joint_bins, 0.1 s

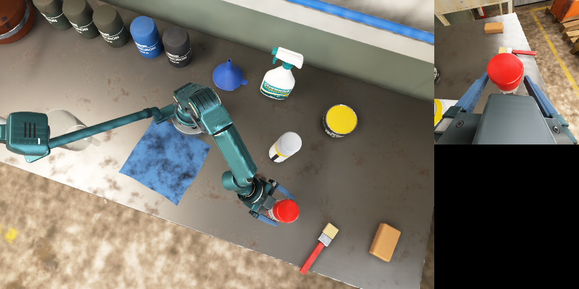R joints -5 23 92 46 33 -54, 416 102 1056, 56 45 -70, 51 -85 -14, 80. Camera 322 -69 1913, -19 10 -98, 44 90 1

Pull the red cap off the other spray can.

128 128 128 128 128 128 127
